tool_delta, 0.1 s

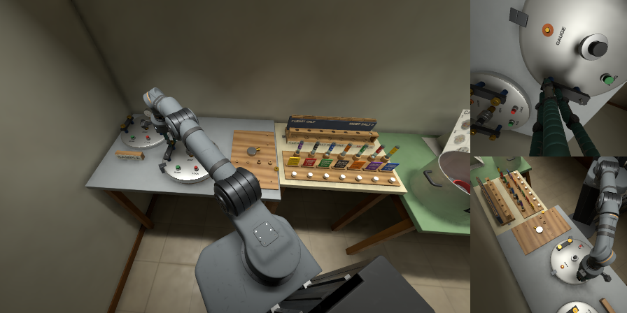R -349 724 687, -10 99 14, 85 16 -51, 25. Base. Head -28 51. Camera 833, 0 78 63, 100 0 0

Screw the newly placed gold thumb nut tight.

R500500500500499559490 B500500500
